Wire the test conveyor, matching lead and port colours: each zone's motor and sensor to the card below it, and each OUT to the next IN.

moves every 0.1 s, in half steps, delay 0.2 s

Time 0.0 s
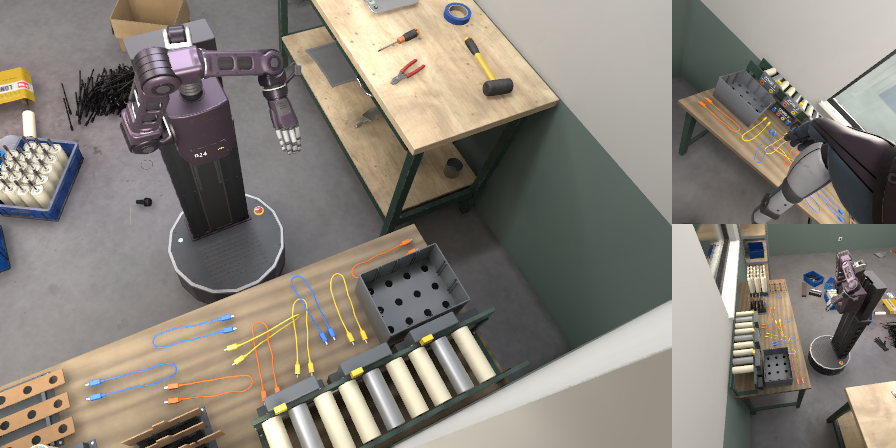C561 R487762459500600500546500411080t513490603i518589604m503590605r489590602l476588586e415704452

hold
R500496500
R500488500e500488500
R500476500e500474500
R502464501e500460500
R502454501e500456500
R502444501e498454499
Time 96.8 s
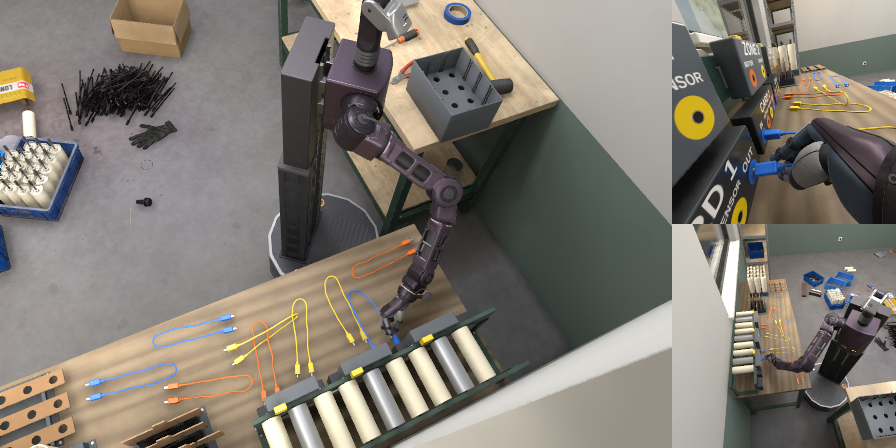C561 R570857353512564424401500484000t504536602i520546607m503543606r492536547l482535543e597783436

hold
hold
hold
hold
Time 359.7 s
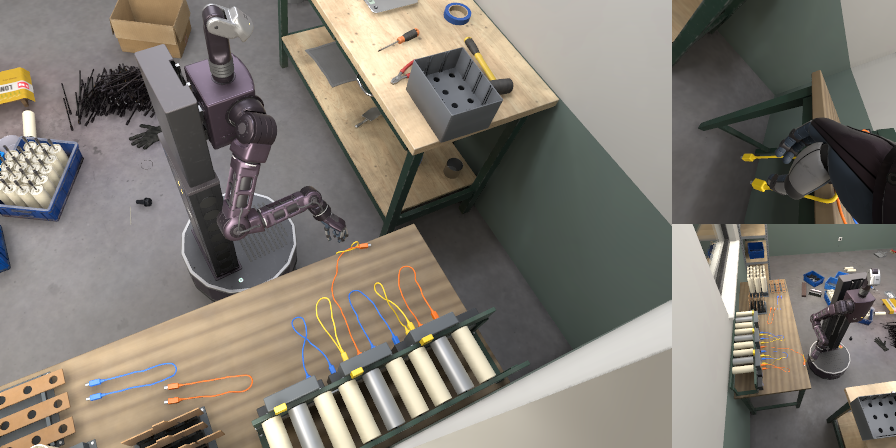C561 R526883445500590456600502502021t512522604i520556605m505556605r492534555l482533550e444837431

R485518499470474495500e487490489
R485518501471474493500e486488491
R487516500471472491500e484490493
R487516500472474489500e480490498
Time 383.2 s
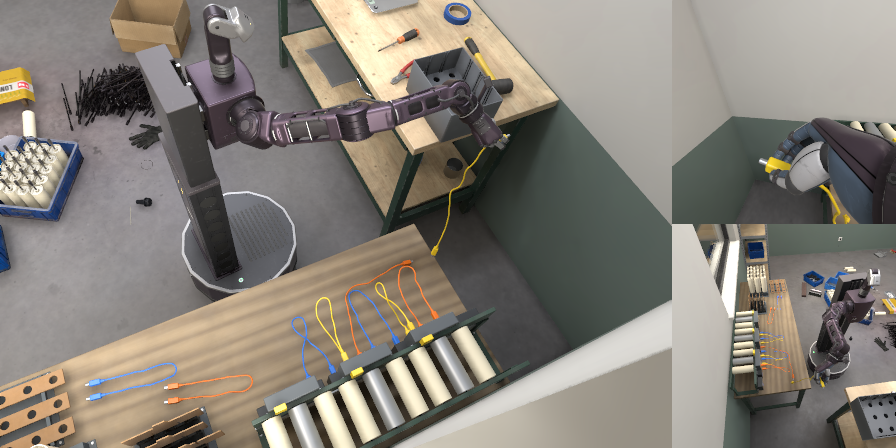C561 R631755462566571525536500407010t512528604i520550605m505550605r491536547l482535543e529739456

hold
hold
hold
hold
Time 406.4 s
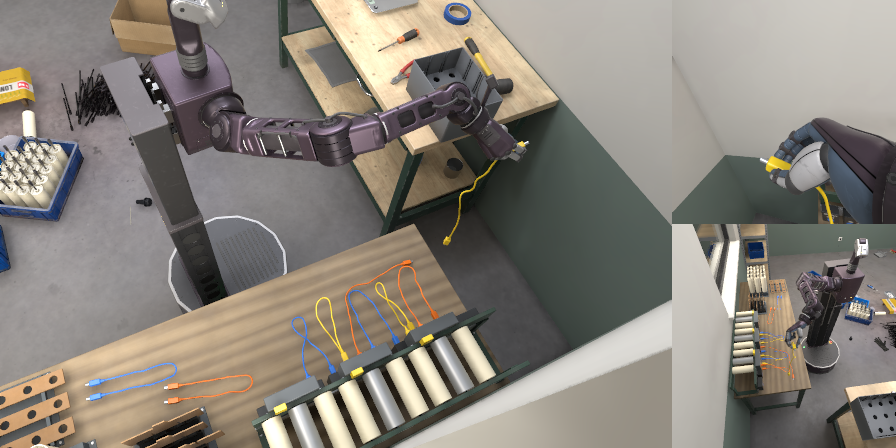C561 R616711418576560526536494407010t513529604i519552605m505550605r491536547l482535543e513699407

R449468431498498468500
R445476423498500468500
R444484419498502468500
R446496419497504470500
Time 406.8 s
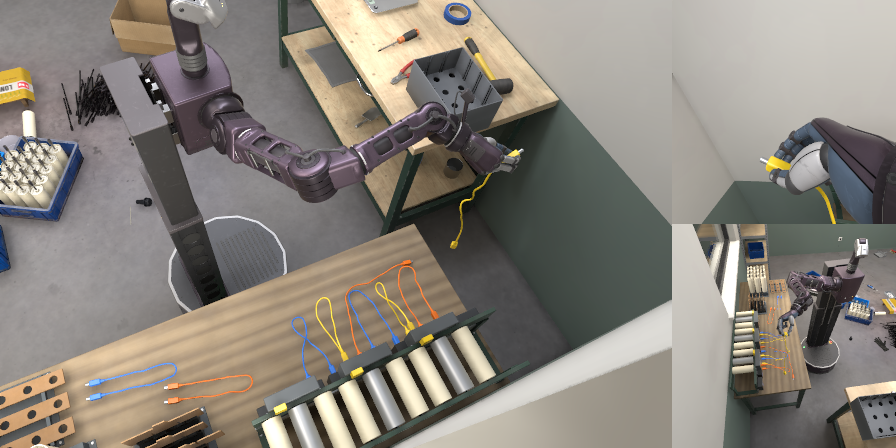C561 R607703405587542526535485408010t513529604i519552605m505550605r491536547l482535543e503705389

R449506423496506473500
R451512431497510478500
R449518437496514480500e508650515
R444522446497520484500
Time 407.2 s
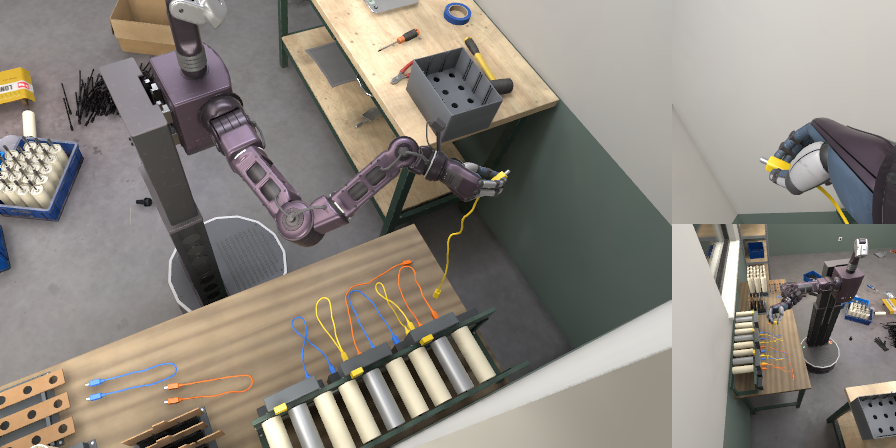C561 R596702389594524524529477407010t513529604i519552605m505550605r491536547l482535543e498732376

R442526458497526489500
R445528474498530493500t502520492i500490497m499490495
R454530487499530496500
R465524497501524498500
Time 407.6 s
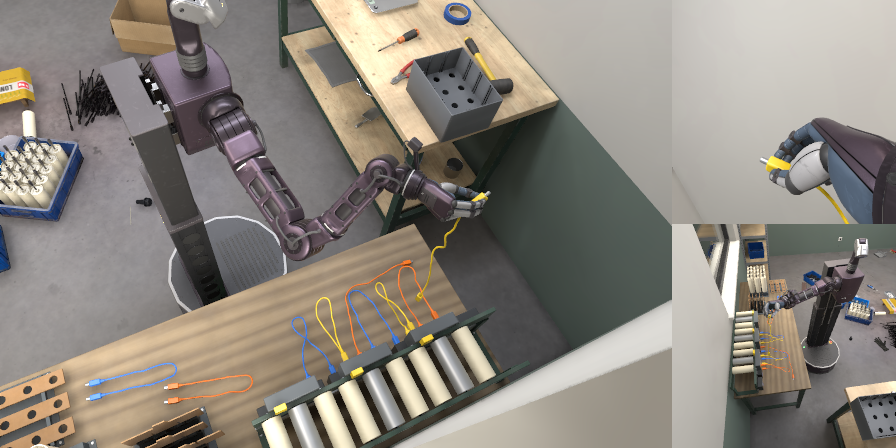C561 R585706378599514510513473405010t513529604i519552605m505550605r491536547l482535543e499757379

R478516503502516501500
R479514493499514502500e513536530
R480514489499514502500e551578595
R489510509502510501500e585584652
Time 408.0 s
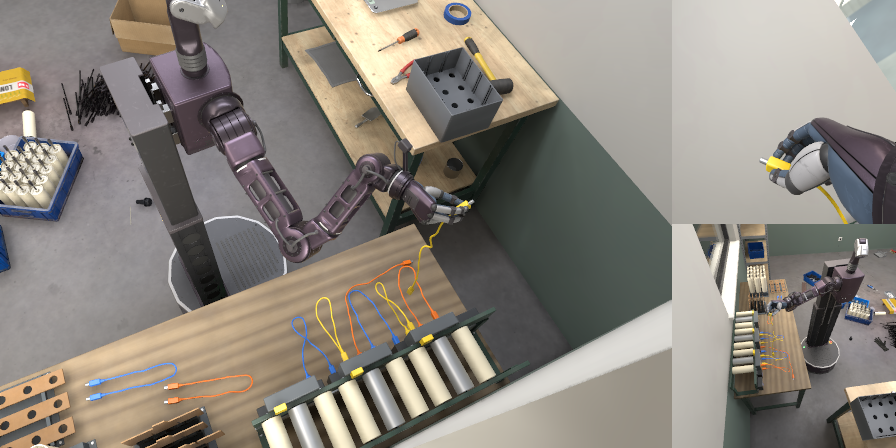C561 R579711377599513495498474404010t513528604i520551605m505550605r491536547l482535543e498764381

R496504526502508501500e568548627
R493502523500508500500e532520569
R475506517500518500500e520516561
R459510529504530501500e536520610
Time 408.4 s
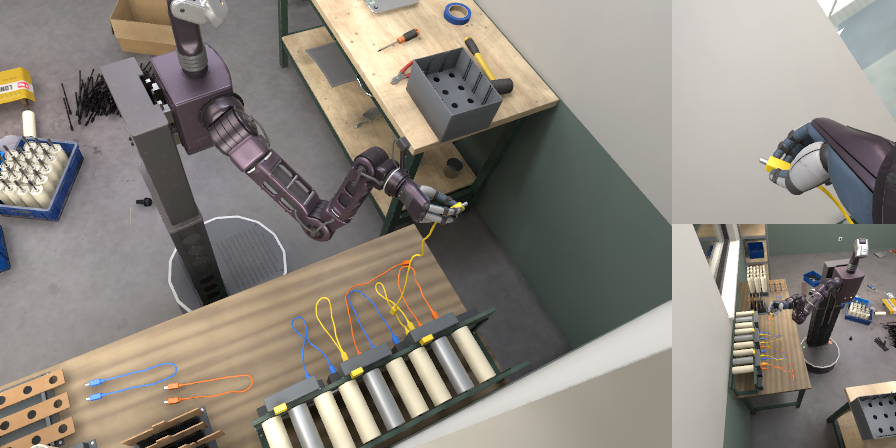C561 R577712378598514488491474404010t513528604i520551605m505550605r491536547l482535543e510776403

R451506553506538500500e543512651
R449500572508540501500e535498657
R449498572508540501500e520490639
R449500561510540503500e510482625
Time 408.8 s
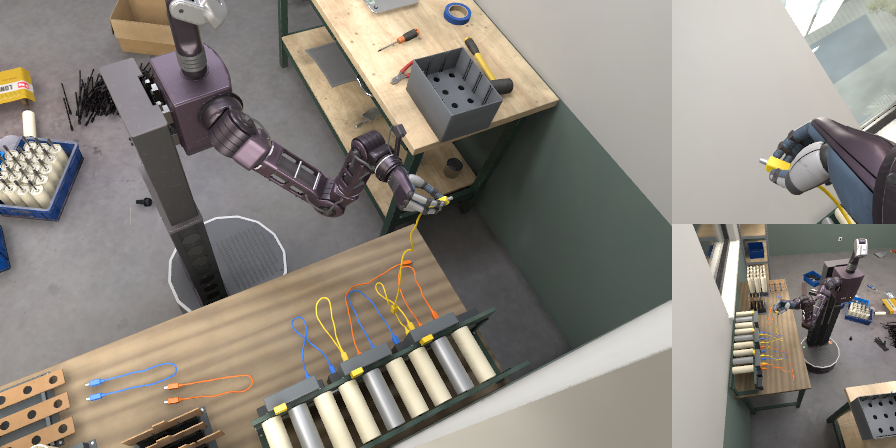C561 R567714387593515465469478408010t513528604i520551605m505550605r491536547l482535543e518779431

R447502548511538504500e501480614
R447504541513538504500e495476606
R448510531513538504500e491476587
R449514521515536507500e490478570
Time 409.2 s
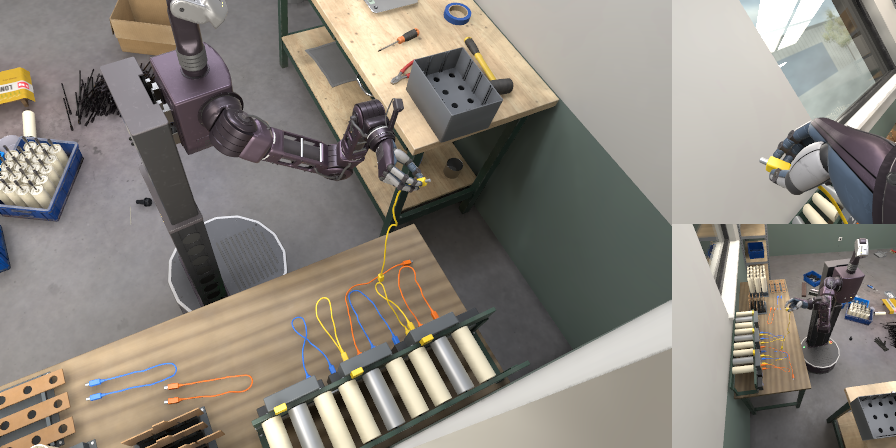C561 R558715396582520446449483416010t513528604i520551605m505550605r491536547l482535543e520776450

R449518509516536507500e491474560
R448522498518534508500e492470556
R447524487518534508500e494464551
R447528476520532511500e499462535
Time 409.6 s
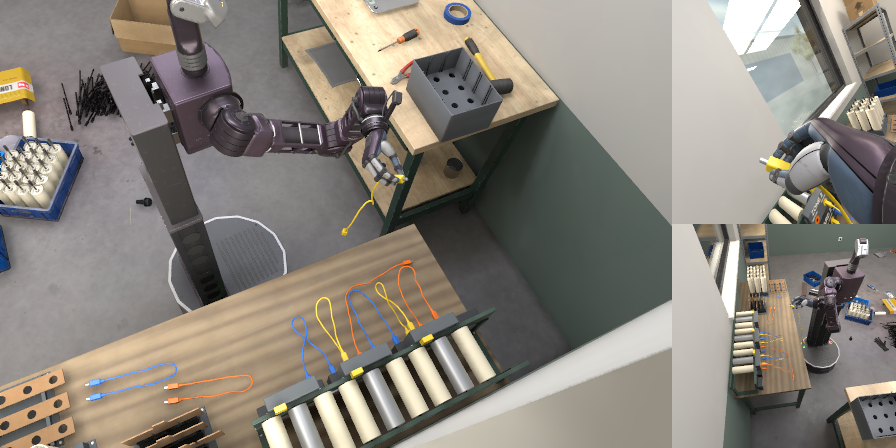C561 R547718399565530430430489430010t513528604i520551605m505550605r491536547l482535543e518771466

R447532468522532509500t501520493i498490497e505466518
R448536458524530510500e512466502
R450536454525528508500e514458502
R452532453525526508500e515448505
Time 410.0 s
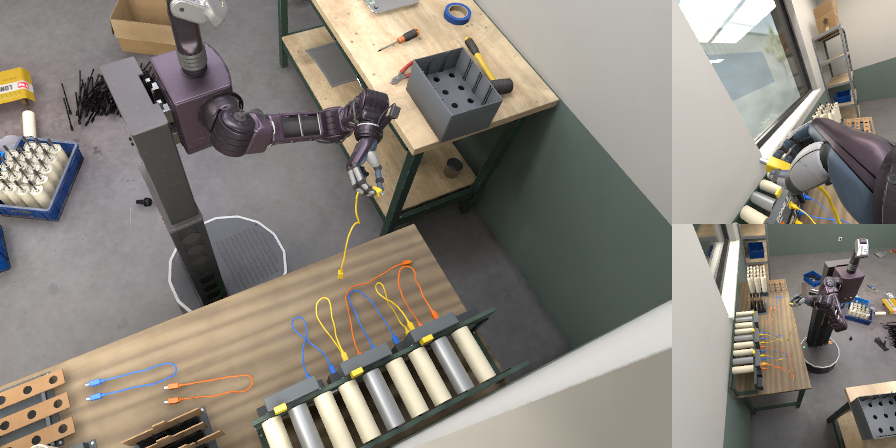C561 R536725394546545423416493446010t512528604i520551605m505550605r491536547l482535543e517765474

R457530459523522506500e516446503
R459528464520520504500e516450497
R464524467518518504500e515456492
R469520471516514503500e513456494
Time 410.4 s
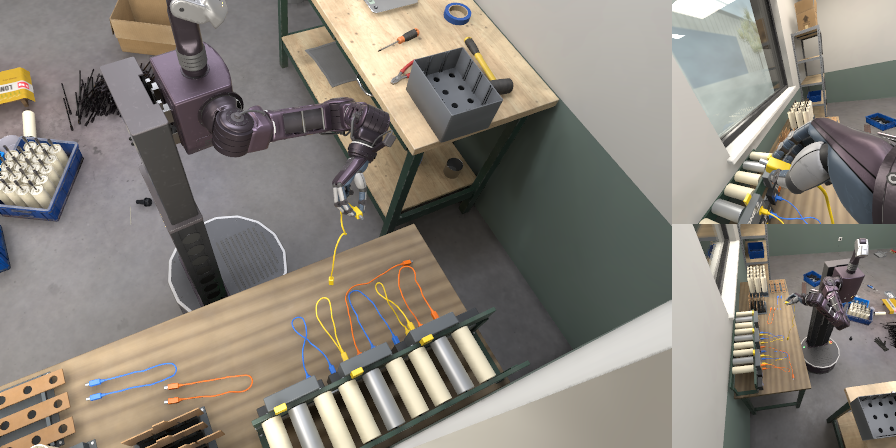C561 R527732384531560426408497460010t512528605i520551605m505550605r491536547l482535543e520755475

R475518475514512502500e511464491
R477514480510510501500
R482510486508508501500
R485508489506506500500
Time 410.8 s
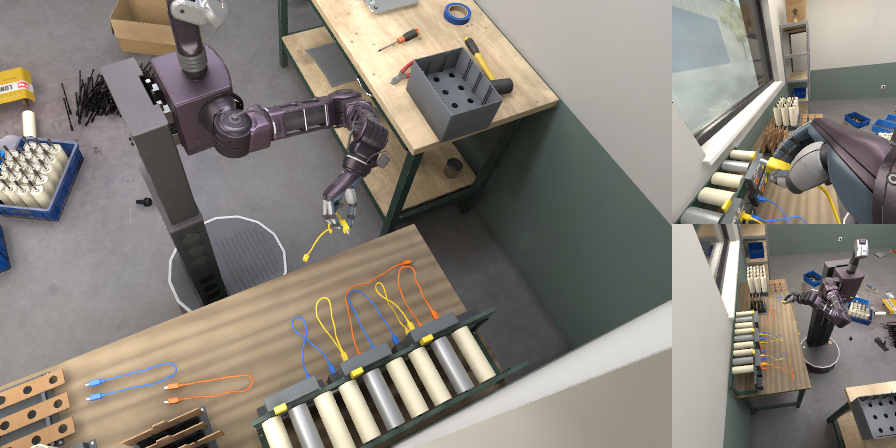C561 R521737378522568430405499469010t512528605i520551605m505550605r491536547l482535543e523746474

R490504492504506499500
R492500498t503521492m500491496
R496498501500500500500
hold
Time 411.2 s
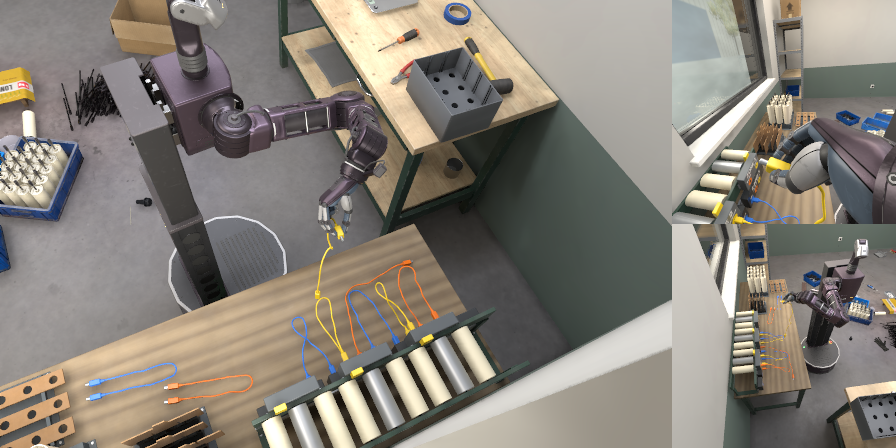C561 R519739376519571432404500473010t512528605i520551605m505550605r491536547l482535543e524745470

hold
hold
hold
hold
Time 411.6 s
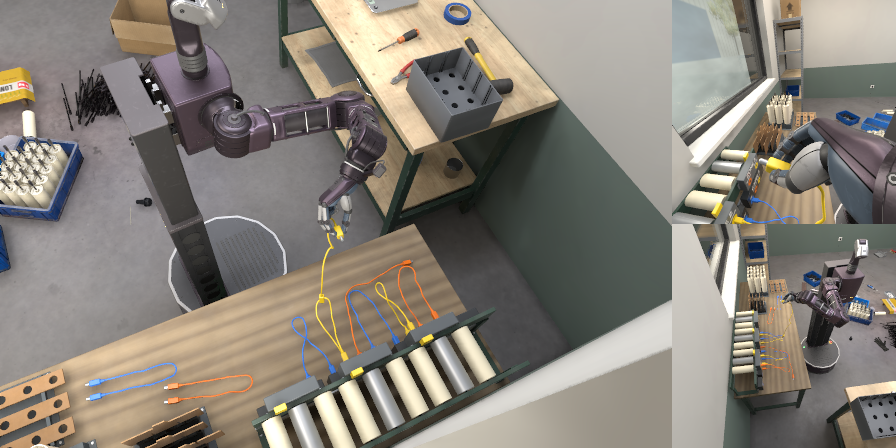C561 R519739376519571432404500473010t512528605i520551605m505550605r491536547l482535543e525745470

hold
hold
hold
hold
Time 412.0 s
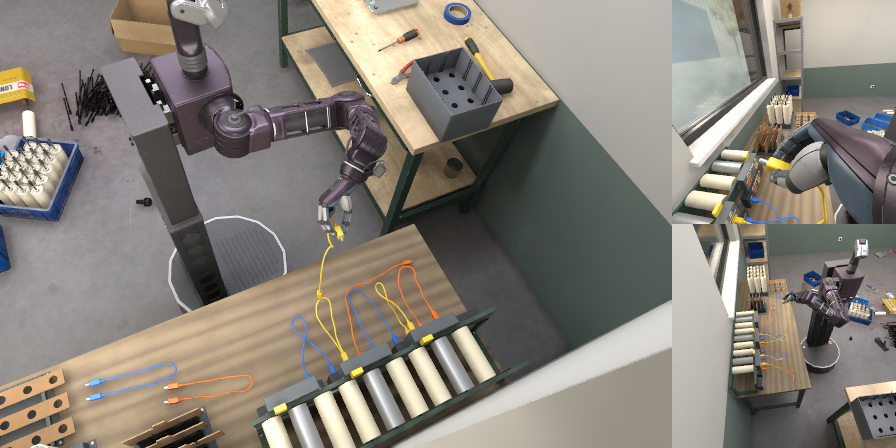C561 R519739376519571432404500473010t512528605i520551605m505550605r491536547l482535543e525745470

hold
hold
hold
hold
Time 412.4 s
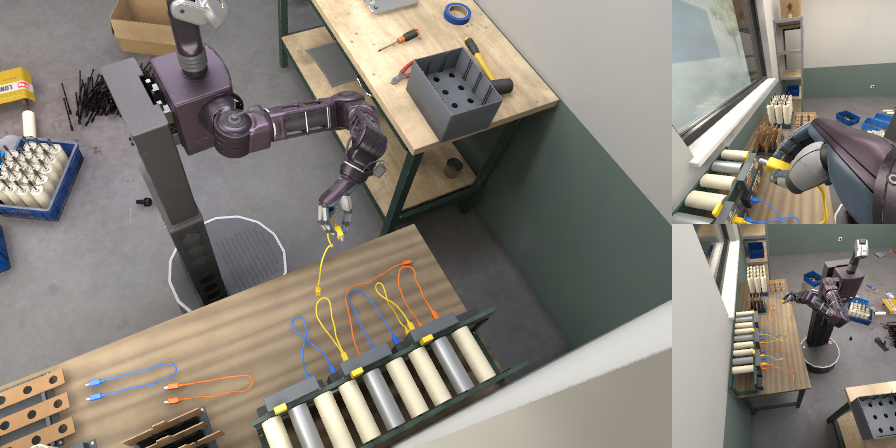C561 R519739376519571432404500473010t512528605i520551605m505550605r491536547l482535543e525745470

hold
hold
hold
hold
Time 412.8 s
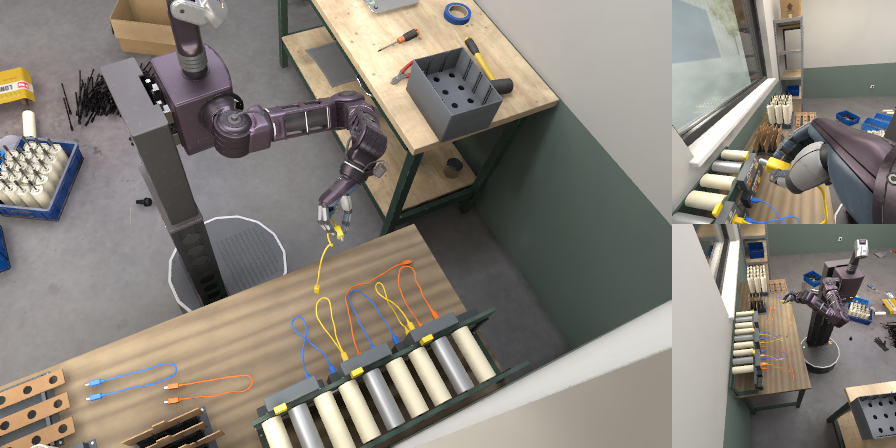C561 R519739376519571432404500473010t512528605i520551605m505550605r491536547l482535543e525745470

hold
hold
Rt504521492
hold
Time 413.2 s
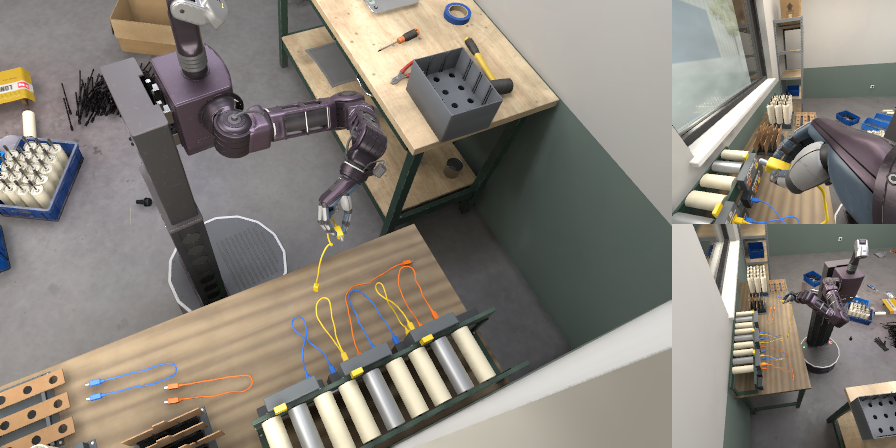C561 R519739376519571432404500473010t512528605i520551605m505550605r491536547l482535543e525745470

hold
hold
hold
hold
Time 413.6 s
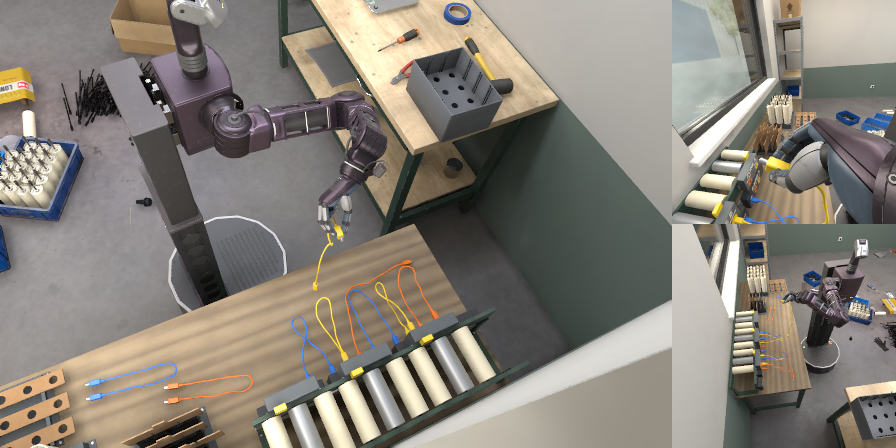C561 R519739376519571432404500473010t513528605i520551605m505550605r491536547l482535543e525745470

hold
hold
hold
hold
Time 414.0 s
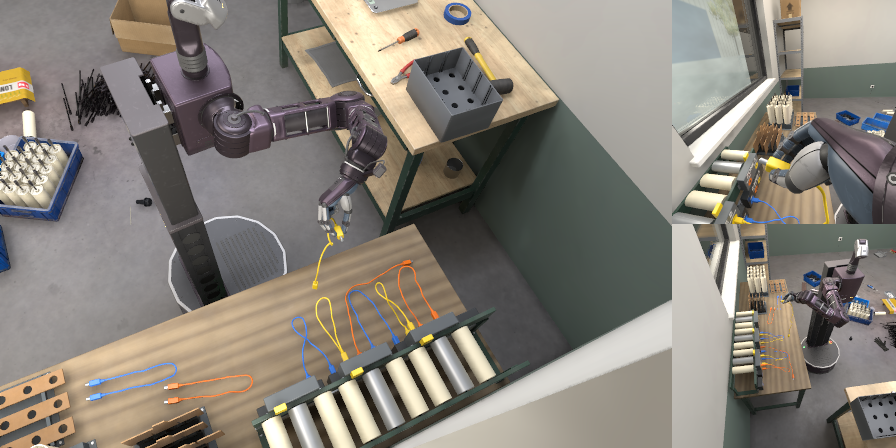C561 R519739376519571432404500473010t513528605i520551605m505550605r491536547l482535543e525745470

hold
hold
hold
hold
